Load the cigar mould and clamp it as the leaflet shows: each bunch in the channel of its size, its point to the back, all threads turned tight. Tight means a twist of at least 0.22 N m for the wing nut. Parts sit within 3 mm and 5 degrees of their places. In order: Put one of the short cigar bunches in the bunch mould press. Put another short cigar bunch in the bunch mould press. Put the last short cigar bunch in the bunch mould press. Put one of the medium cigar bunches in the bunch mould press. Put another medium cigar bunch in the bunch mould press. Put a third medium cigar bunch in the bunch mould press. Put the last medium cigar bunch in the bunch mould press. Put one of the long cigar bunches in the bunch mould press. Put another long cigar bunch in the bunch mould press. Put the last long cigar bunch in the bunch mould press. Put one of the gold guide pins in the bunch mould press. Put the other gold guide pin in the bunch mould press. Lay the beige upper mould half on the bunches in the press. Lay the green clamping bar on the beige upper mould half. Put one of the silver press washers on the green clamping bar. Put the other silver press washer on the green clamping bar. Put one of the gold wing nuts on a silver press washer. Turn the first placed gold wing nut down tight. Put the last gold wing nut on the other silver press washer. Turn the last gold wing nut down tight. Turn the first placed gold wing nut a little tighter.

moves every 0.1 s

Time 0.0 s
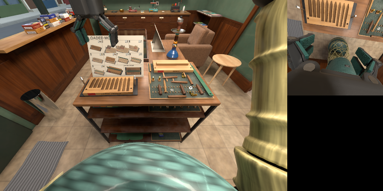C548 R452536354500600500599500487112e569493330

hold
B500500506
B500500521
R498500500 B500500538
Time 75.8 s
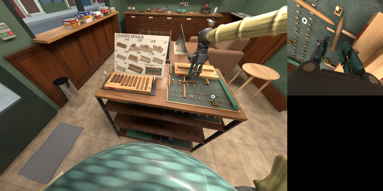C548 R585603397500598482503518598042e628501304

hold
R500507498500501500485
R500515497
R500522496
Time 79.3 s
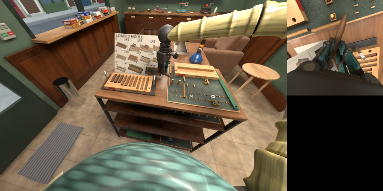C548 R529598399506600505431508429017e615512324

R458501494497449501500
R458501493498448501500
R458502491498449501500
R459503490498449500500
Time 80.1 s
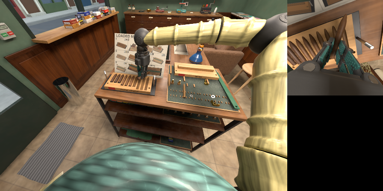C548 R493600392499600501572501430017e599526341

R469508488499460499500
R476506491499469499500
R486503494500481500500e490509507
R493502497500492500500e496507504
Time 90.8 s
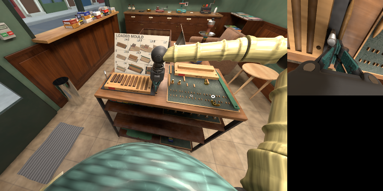C548 R516614373501600500598499482000e625534329

R500502500
hold
hold
hold
R499501500
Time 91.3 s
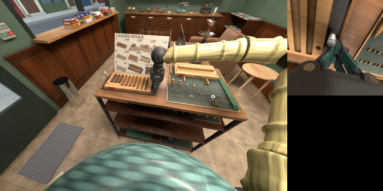C548 R516615373501600500598499482000e625535330

hold
R500501500
R500501500
R501501499
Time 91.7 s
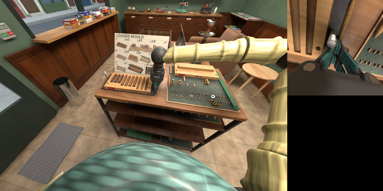C548 R516616373501600500598499482000e625535330

R503501499
R505501499
R506501499
R506501499
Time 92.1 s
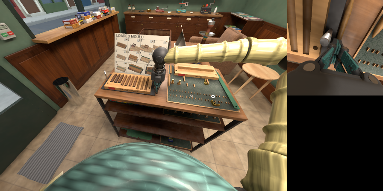C548 R518616373501600500598499482000e626535329

R506501499
R506501499
R506501499
R507501499
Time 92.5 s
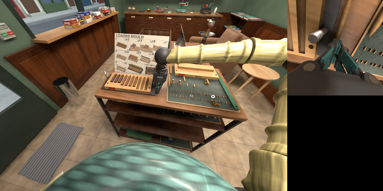C548 R520616372501600500598499482000e629535327

R507501499
R506501498
R506501499
R506501499
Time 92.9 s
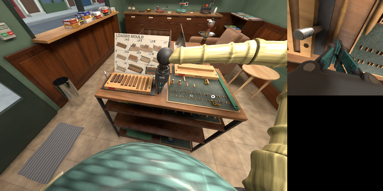C548 R523616372501600500598499482000e631535325

R505501499
R504500499
hold
hold
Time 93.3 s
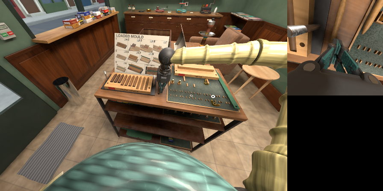C548 R525616371501600500598499482000e633536324

R499500500
hold
R500499500
R500497500
R500496500
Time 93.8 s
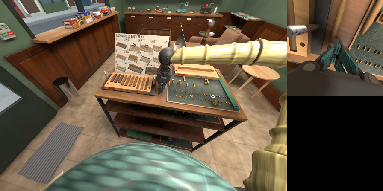C548 R525616371501600500598499482000e633535324

R500495500
R499494500
R499493500
R500487500500500501500
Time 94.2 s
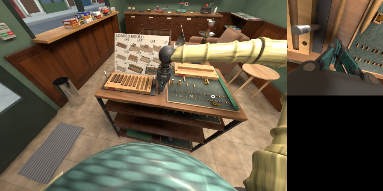C548 R525613371501600500598499482000e632534323

R500477502
R501473506501500503540
R502477512501500506540
R504487518502500509540
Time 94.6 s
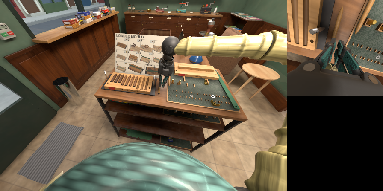C548 R526603374495600501598505482019e635532320

R505503520502500510523
R504510516502500508500
R502509510501500505500
R500504505
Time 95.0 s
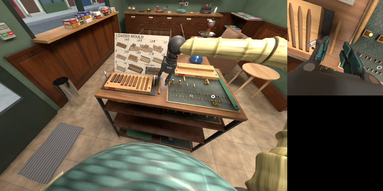C548 R527605381484599503597517483042e639538318

R499502501500500501500
hold
hold
hold
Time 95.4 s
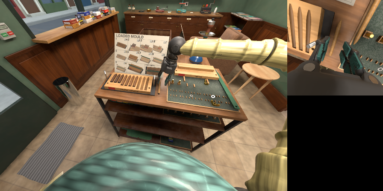C548 R527605381483598503597517483042e640538318

hold
R498507500500500500480
R497515500
R496523501
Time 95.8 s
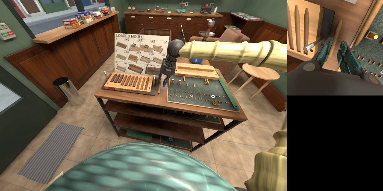C548 R526610381483598503597517483022e639540319

R495526501
R495522500
R497513501501499500500
R499505500
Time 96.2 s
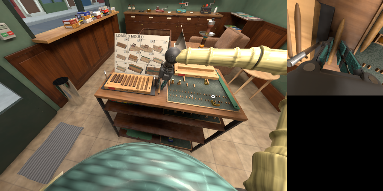C548 R525618382483598503597517483022e638543321

hold
hold
R500500500500500500489
hold
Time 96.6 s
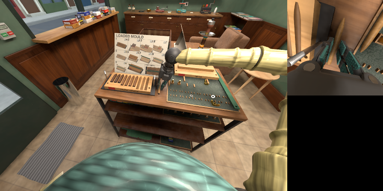C548 R525618382483598503597517484021e638543321

hold
hold
hold
hold
R499496500e501502500
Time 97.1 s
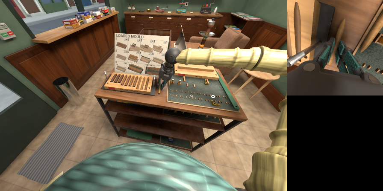C548 R525618382483598503597518484014e638543321

R499491500
R500478500
R500465500
R499453500
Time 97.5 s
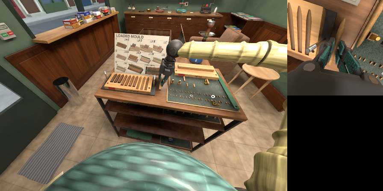C548 R525606382483598504597518484014e638540320

R496448500
R489453501499500498500
R479463503499501497500
R464479505499501495500
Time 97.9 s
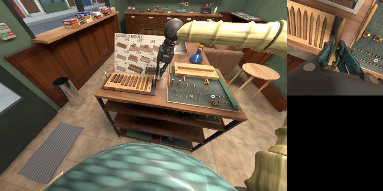C548 R518587383486599503597515482014e633529321

R452495507499500494500
R445513508498500493500e444492537
R444525507498500493500e442499537
R452533506499500494500
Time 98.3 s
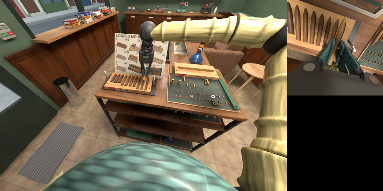C548 R495594386497600499598503482014e609525335

R463534505500500496500
R478525503501500498500
R490514501
R497504500500500500500
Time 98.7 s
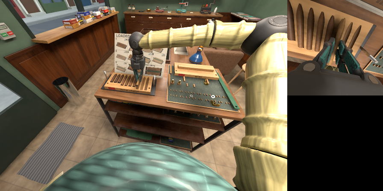C548 R487604387500600500598500482014e597527343

hold
R500500500
hold
hold
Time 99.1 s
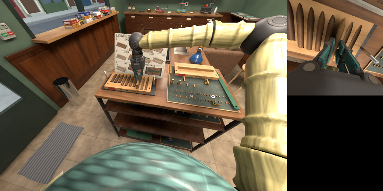C548 R487604387500600499598500482014e596527343

hold
hold
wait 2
R500504500
R500508500
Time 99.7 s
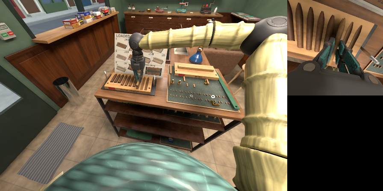C548 R487605387500600499598500482014e596528343

R500512499
R500514499
R500511499
R500507500500500500510
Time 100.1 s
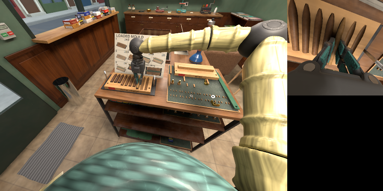C548 R487610387500600499598500482014e596530344

R500503500500500500503
hold
hold
hold
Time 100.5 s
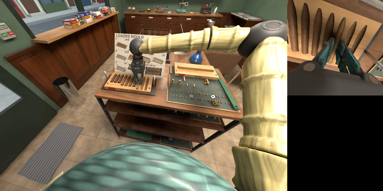C548 R487610387500600499598500482017e596531344

hold
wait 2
R500496500
R501489500500502500500
R504478503500508500500
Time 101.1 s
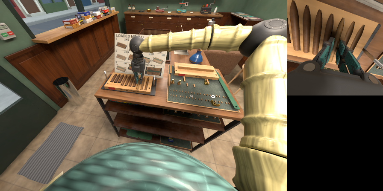C548 R487607387500600499598500480017e597529344

R509469507500515500500
R516470513500528499500
R522477518499539498500
R528488520498546498500
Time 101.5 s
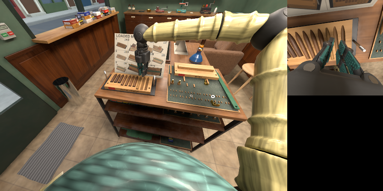C548 R495596394501600498578498437017e599521339

R531496520497551498525
R534500519497553499500
R535500517498553499500
R536500514497553499500
